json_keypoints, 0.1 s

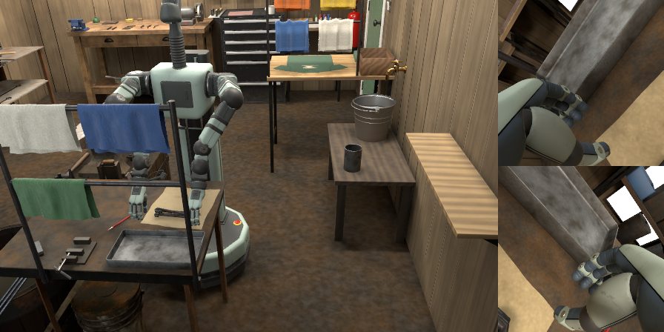R 619 -9 771, -1 0 -100, 100 2 -1, 34, tips 13 16 104, 18 62 105, 3 62 105, -11 64 102. L 615 204 765, -1 0 -100, -100 -2 1, 41, tips 13 -13 105, 17 -68 105, 4 -65 105, -10 -66 102. Base. Camera 1905 718 1724, -86 -19 -47, -20 98 -4
{"right": {"points": [621.0, -8.4, 890.9, 592.6, -9.4, 771.2, 646.2, -8.3, 770.5], "thumb": [12.7, 16.0, 104.3], "index": [17.8, 62.3, 105.3], "middle": [3.2, 62.3, 105.1], "ring": [-10.9, 63.8, 101.9]}, "left": {"points": [615.6, 203.3, 885.0, 584.2, 203.1, 765.3, 644.9, 204.3, 764.8], "thumb": [12.8, -13.2, 104.6], "index": [17.4, -67.8, 105.3], "middle": [3.8, -65.5, 105.5], "ring": [-10.4, -65.8, 102.3]}, "base": [0.0, 0.0, 0.000]}

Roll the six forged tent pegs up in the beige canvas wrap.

{"right": {"points": [626.4, -1.4, 873.8, 598.1, -2.2, 754.1, 652.1, -1.1, 753.5], "thumb": [12.8, 15.8, 104.3], "index": [17.9, 62.7, 106.0], "middle": [3.2, 62.2, 105.1], "ring": [-11.0, 64.5, 101.9]}, "left": {"points": [622.5, 199.1, 872.1, 594.6, 199.1, 752.3, 648.6, 200.1, 751.9], "thumb": [12.8, -17.8, 104.0], "index": [17.3, -63.8, 105.3], "middle": [3.8, -63.1, 105.4], "ring": [-10.4, -64.3, 102.3]}}
